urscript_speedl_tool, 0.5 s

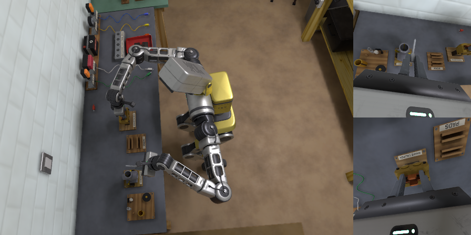R -421 1380 624, 0 100 -1, 7 -1 -100, 36. L -304 1301 294, -73 68 7, 10 0 100, 13. Base. Camera 1505, -8 92 39, 100 9 0

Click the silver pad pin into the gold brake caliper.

speedl(in_tool([0.001, -0.010, -0.051, 0.00, 0.00, 0.00]), a=5) # right
rq_move(171) # right
speedl(in_tool([0.007, 0.044, 0.025, 0.01, 0.02, -0.01]), a=5) # left
rq_move(254) # left
set_base([0.000, 0.000, 0.000])
